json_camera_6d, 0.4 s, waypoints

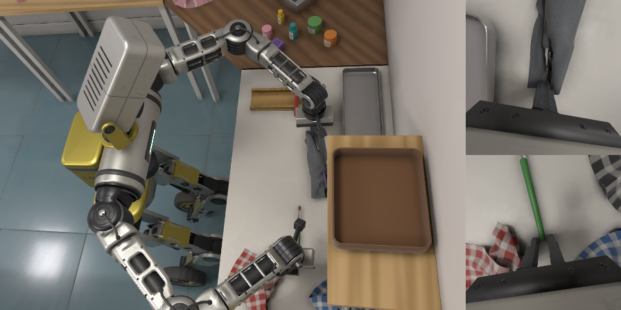R 182 304 1186, 24 35 90, 97 -1 -26, 20. L 267 -75 1366, 18 46 87, -98 3 19, 0. Base. Camera 1222, -17 -45 -88
{"right": {"position": [0.182, 0.304, 1.186], "rotation": [0.082, -0.937, 0.339, 0.966, -0.009, -0.258], "gripper": 0.020}, "left": {"position": [0.267, -0.075, 1.366], "rotation": [-0.056, 0.889, -0.454, -0.982, 0.033, 0.185], "gripper": 0.000}, "base": [0.000, 0.000, 0.000]}

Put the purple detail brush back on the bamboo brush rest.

{"right": {"position": [0.182, 0.292, 1.176], "rotation": [0.073, -0.937, 0.343, 0.964, -0.022, -0.264], "gripper": 0.020}, "left": {"position": [0.268, -0.074, 1.369], "rotation": [-0.056, 0.890, -0.452, -0.982, 0.032, 0.185], "gripper": 0.000}, "base": [0.000, 0.000, 0.000]}
